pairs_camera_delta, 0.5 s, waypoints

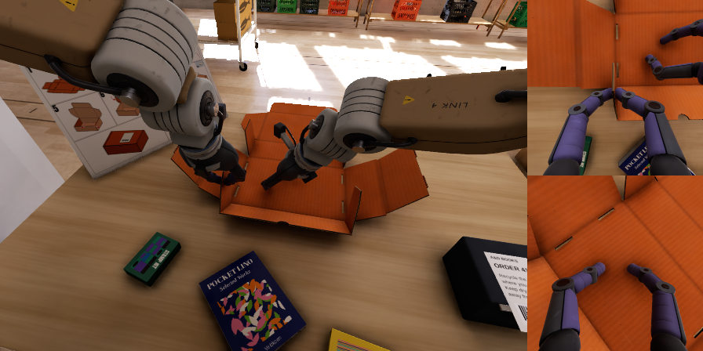R 32 11 605, -33 31 89, 78 -44 44, 33, tips 0 -23 146, 0 26 147. L -78 10 511, 7 39 92, 98 12 -13, 0, tips 0 6 145, 0 -7 146. Base. Head 9 44. Camera 447, 0 -72 -69

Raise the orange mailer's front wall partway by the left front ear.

R: position x=+1 y=+9 z=+4 rotation rx=-1.2 ry=+0.3 rz=+0.3 grip=+8 thumb thumb_x=+0 thumb_y=-4 thumb_z=+2 index index_x=+0 index_y=+4 index_z=+2 | L: position x=+12 y=-20 z=+55 rotation rx=+0.5 ry=-0.3 rz=-0.4 thumb thumb_x=+0 thumb_y=-21 thumb_z=-13 index index_x=+0 index_y=+31 index_z=-20 | base forward=+0 left=+0 turn_left=+0.0 | head pan=-0.6 tilt=-0.2
